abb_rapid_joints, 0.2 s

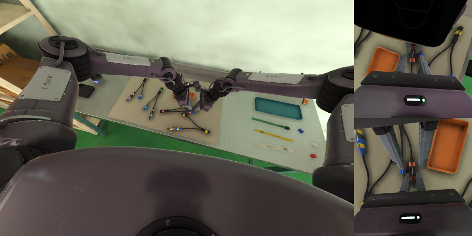R joints 89 28 -121 84 -36 18 56, 510 -45 17, -4 45 -89, 100 8 0, 15. L joints 88 25 -113 88 -41 9 69, 507 -10 47, 3 -45 -89, -100 -8 0, 32. Torso joints 762. Base. Camera 120 9 630, 45 7 -89, 15 -99 0
T_ROB_R: MoveAbsJ [88.9,28.1,-121.4,84.1,-35.8,18.1,56.1], vmax, fine, tool0;
T_ROB_R: g_MoveTo 14.8;
T_ROB_L: MoveAbsJ [87.6,25.3,-113.0,88.1,-40.9,8.5,69.2], vmax, fine, tool0;
T_ROB_L: g_MoveTo 31.8;
Set_torso [762.0];
Set_base [0.0,0.0,0.0];

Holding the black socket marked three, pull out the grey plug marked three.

T_ROB_R: g_MoveTo 0.0;
Set_base [0.0,0.1,0.0];
